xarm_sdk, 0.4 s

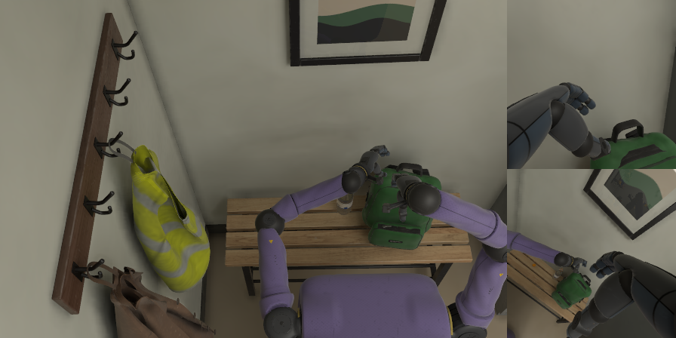R 373 -66 864, -4 0 -100, 100 0 -4, 83, tips 17 -11 104, 26 92 107, 7 92 107. L 686 -100 514, 17 -62 -76, -96 9 -28, 56, tips 17 -4 106, 26 -76 107, 7 -76 107. Camera -302 217 2216, 50 7 -86, 1 -100 -7
right.set_servo_cartesian([373.3, -65.6, 863.7, -177.5, 0.2, 89.9])
right.set_gripper_position(850)
right.move_thumb(16.7, -10.8, 104.2)
right.move_index(26.3, 91.8, 106.6)
right.move_middle(7.2, 91.8, 106.6)
left.set_servo_cartesian([686.1, -100.2, 514.3, -159.7, -35.5, -107.4])
left.set_gripper_position(577)
left.move_thumb(16.8, -4.5, 105.7)
left.move_index(26.3, -76.2, 106.7)
left.move_middle(7.2, -76.2, 106.7)

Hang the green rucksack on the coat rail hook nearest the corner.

right.set_servo_cartesian([373.3, -66.0, 863.5, -177.5, 0.2, 89.9])
left.set_servo_cartesian([714.6, -144.9, 475.4, -158.8, -37.8, -105.3])
left.move_thumb(16.9, -4.2, 105.7)
